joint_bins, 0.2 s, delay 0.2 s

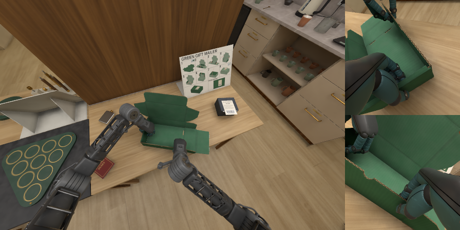R joints 2 13 -50 123 -25 -90 53, 391 -28 838, 8 -1 -100, 99 -11 9, 0, tips 15 38 124, 22 50 126, 4 51 123, -13 49 122. L joints 31 28 -37 93 57 -93 -61, 490 168 822, 5 32 -95, 14 94 32, 12, tips 15 -37 123, 23 -64 124, 6 -63 122, -10 -45 62. Torso joints 357. Base. Head 0 60. Camera 227 0 1505, 50 0 -87, 0 -100 0

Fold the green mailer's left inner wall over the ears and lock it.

128 128 128 128 128 128 128 0 128 128 128 128 128 128 128 128 128 128 128 128 120 128 143 123 148 133 114 4 128 126 128 128 129 128 128 129 128 128 128 128 128 128 128 128 128 128
